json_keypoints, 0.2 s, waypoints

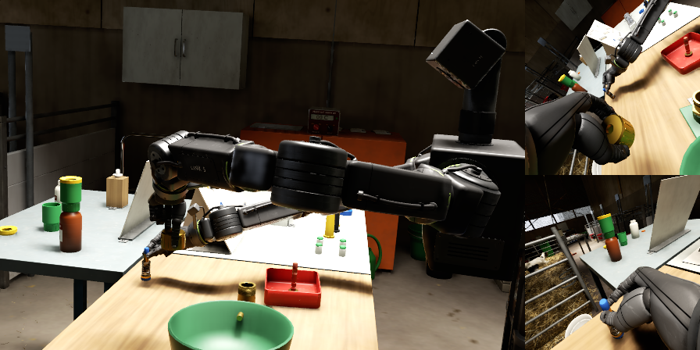R 755 -26 879, 57 61 -55, 73 -68 0, 2, tips 13 28 104, 14 48 106, 5 37 56, -8 35 50, -18 34 46. L 582 209 1006, 0 -1 -100, -52 86 -1, 39, tips 13 -14 105, 20 -66 105, 5 -66 105, -8 -36 47, -18 -35 43. Base. Camera 122 1198 1339, 28 -94 -18, -95 -29 6
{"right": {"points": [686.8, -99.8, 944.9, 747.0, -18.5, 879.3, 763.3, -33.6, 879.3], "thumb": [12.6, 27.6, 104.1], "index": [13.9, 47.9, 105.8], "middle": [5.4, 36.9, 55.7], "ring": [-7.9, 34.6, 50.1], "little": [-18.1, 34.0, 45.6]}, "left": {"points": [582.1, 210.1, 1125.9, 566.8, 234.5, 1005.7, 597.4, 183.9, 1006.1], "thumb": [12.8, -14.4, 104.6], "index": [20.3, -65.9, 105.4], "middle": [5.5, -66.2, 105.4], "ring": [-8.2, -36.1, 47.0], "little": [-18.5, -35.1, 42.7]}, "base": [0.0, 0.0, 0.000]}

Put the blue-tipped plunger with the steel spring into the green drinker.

{"right": {"points": [677.2, -96.4, 976.1, 735.9, -14.3, 910.4, 750.9, -27.6, 910.3], "thumb": [12.8, 34.3, 102.3], "index": [14.7, 40.7, 103.5], "middle": [5.3, 36.9, 55.6], "ring": [-7.9, 34.6, 50.0], "little": [-17.9, 34.0, 45.6]}, "left": {"points": [581.8, 209.9, 1126.5, 570.5, 227.8, 1006.3, 593.2, 190.2, 1006.6], "thumb": [14.3, -33.4, 100.5], "index": [18.8, -56.7, 104.2], "middle": [5.8, -55.6, 103.1], "ring": [-8.3, -35.4, 46.9], "little": [-18.2, -35.1, 42.6]}, "base": [0.0, -0.1, 0.000]}
